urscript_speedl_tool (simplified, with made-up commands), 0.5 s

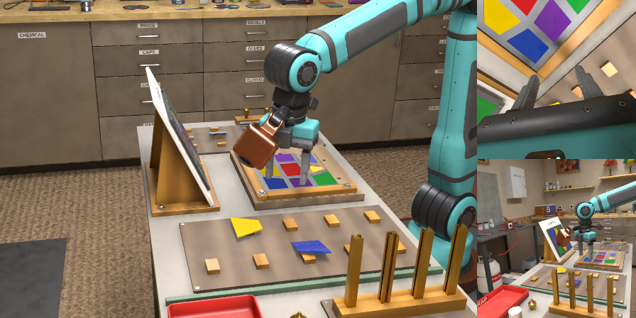R 104 515 1069, 0 100 1, 93 0 -38, 62. Camera 571, 1 41 91, 100 -1 0

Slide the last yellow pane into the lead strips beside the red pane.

speedl(in_tool([-0.184, -0.070, 0.037, 0.00, -0.02, -0.83]), a=5)
rq_move(111)
